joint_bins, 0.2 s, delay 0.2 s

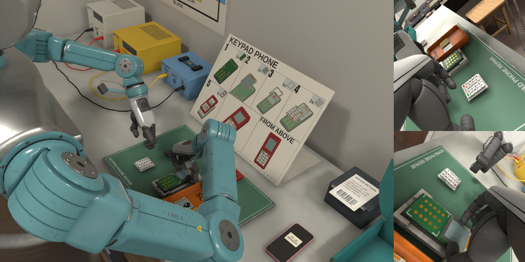R joints 51 17 -58 87 69 -72 -38, 436 6 30, -4 -2 -100, -1 100 -2, 22, tips 16 20 107, 17 71 108, 6 45 63. L joints 60 52 -71 106 96 -60 -45, 393 154 60, -9 -1 -100, -1 100 -1, 31, tips 16 -15 107, 16 -78 107, 6 -44 74. Torso joints 323. Base. Camera -11 -622 789, 48 62 -62, 81 -59 4

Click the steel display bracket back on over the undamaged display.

128 128 128 128 128 128 127 20 128 125 130 127 131 130 128 128 128 126 126 126 134 118 134 136 82 128 129 129 128 127 130 128 128 128 128 128 128 128
